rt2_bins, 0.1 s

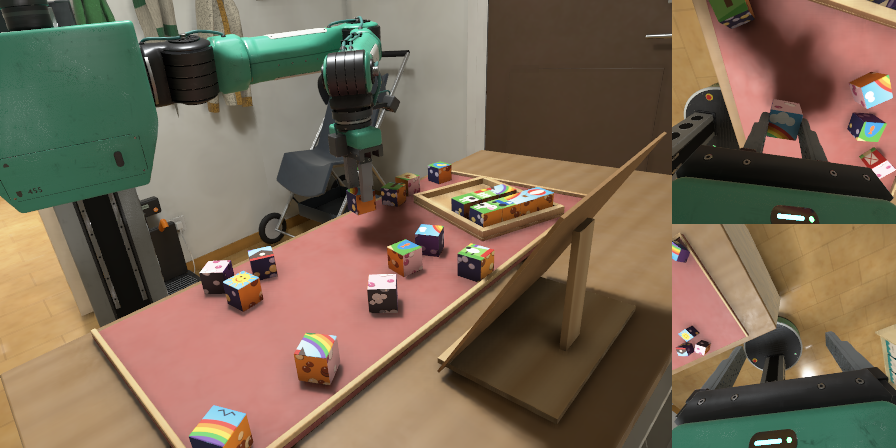R 514 -199 330, 0 0 -100, 0 -100 0, 110. L 381 450 95, 0 1 -100, 100 -2 0, 39. Base. Camera 1077 73 385, -83 38 -41, 46 88 -11

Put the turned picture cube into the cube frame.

0 128 128 128 128 128 128 0 133 142 131 128 128 127 174 128 128 128
